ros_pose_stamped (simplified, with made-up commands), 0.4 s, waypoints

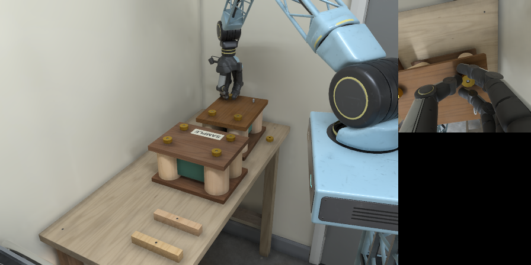R 484 -661 173, -1 0 -100, -46 -89 0, 24, tips 0 -17 174, 30 -8 172, 0 30 178, -30 -4 172. Base. Camera 245 782 754, 22 -86 -47, -97 -24 -3
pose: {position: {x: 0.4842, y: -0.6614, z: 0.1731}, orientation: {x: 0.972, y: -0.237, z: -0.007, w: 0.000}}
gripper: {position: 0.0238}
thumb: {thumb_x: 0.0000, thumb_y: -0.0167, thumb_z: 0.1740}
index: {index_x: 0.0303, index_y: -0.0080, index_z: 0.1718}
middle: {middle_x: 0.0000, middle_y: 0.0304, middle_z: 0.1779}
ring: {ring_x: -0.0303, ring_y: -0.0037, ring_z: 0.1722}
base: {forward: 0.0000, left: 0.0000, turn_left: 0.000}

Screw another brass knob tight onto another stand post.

pose: {position: {x: 0.4840, y: -0.6640, z: 0.1740}, orientation: {x: 0.957, y: -0.289, z: -0.007, w: -0.003}}
gripper: {position: 0.0090}
thumb: {thumb_x: 0.0000, thumb_y: 0.0042, thumb_z: 0.1632}
index: {index_x: 0.0303, index_y: -0.0081, index_z: 0.1718}
middle: {middle_x: 0.0000, middle_y: 0.0109, middle_z: 0.1727}
ring: {ring_x: -0.0303, ring_y: -0.0031, ring_z: 0.1722}
base: {forward: 0.0001, left: 0.0000, turn_left: 0.000}
